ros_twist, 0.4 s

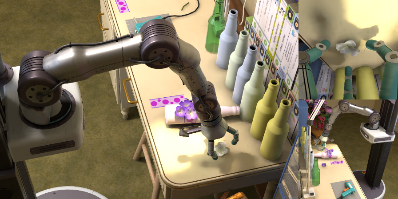R 526 -71 32, 29 -5 -96, 61 78 14, 67, tips 0 -41 123, 35 20 123, -35 20 123. Camera 111 -858 1216, 16 64 -75, 97 -24 1

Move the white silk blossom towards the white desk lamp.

twist: {linear: {x: 0.002, y: 0.001, z: -0.024}, angular: {x: 0.00, y: 0.00, z: 0.00}}
gripper: {position: 0.067}
thumb: {thumb_x: 0.000, thumb_y: 0.000, thumb_z: 0.000}
index: {index_x: 0.000, index_y: 0.000, index_z: 0.000}
middle: {middle_x: 0.000, middle_y: 0.000, middle_z: 0.000}
